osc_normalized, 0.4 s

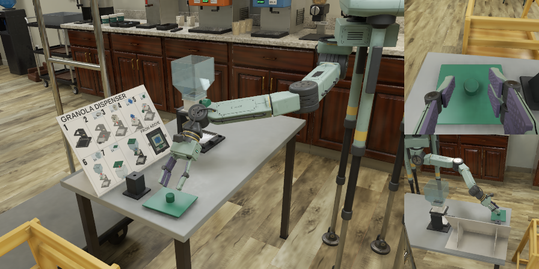R 731 625 73, 20 74 -65, 97 -26 0, 50. Base. Camera 375 1539 686, 24 -88 -42, -97 -25 -4

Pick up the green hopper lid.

[0.017, 0.069, -0.157, 0.012, -0.004, 0.002, 0.17, 0.000, 0.000, 0.000]
